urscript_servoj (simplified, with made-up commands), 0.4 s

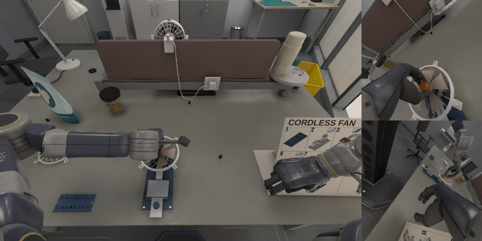R joints 103 82 -95 114 117 -82 -82, 270 -303 133, 0 0 -100, 0 100 0, 34, tips 15 22 125, 24 71 125, 6 71 125, -10 40 66, -21 39 60. L joints 33 80 -103 117 38 -85 95, 434 83 97, 0 1 -100, -100 -8 0, 16, tips 15 -30 124, 24 -62 125, 6 -62 125, -10 -41 57, -21 -40 52. Torso joints 513. Base. Head 0 48. Camera 112 -1 623, 67 0 -74, 0 -100 0
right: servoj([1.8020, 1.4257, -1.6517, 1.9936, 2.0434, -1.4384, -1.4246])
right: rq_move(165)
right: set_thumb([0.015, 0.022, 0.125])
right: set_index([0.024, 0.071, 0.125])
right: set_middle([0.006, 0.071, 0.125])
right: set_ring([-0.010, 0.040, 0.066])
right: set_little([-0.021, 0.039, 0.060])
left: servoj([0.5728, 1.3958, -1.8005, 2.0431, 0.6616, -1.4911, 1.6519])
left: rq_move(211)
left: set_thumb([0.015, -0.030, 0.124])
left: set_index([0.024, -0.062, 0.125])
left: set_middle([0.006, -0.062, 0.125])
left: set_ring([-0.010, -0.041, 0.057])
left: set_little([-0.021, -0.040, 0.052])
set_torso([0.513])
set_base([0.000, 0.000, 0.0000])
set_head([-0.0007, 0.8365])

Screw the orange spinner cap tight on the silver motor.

right: servoj([1.8019, 1.4157, -1.6530, 1.9918, 2.0334, -1.4417, -1.4241])
right: rq_move(166)
right: set_thumb([0.015, 0.023, 0.124])
right: set_little([-0.021, 0.039, 0.059])
left: servoj([0.8200, 1.5890, -1.9202, 2.0103, 0.9659, -0.7261, 0.7915])
left: rq_move(250)
left: set_thumb([0.016, -0.046, 0.120])
left: set_index([0.023, -0.053, 0.122])
left: set_middle([0.005, -0.055, 0.122])
left: set_ring([-0.010, -0.042, 0.056])
left: set_little([-0.021, -0.041, 0.052])
set_torso([0.515])
set_base([0.000, 0.000, 0.0002])
set_head([-0.0029, 0.8363])
